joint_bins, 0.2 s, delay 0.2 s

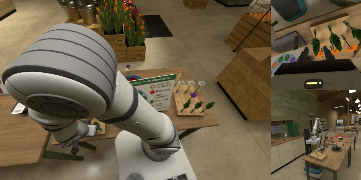R joints -76 23 134 -47 35 137, 236 331 204, 40 -14 -91, 33 94 0, 52. Torso joints 608. Base. Head -14 54. Camera -6 132 830, 57 -14 -81, -24 -97 0

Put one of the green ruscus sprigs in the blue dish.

131 135 128 116 123 138 106 128 128 128 128 128 128
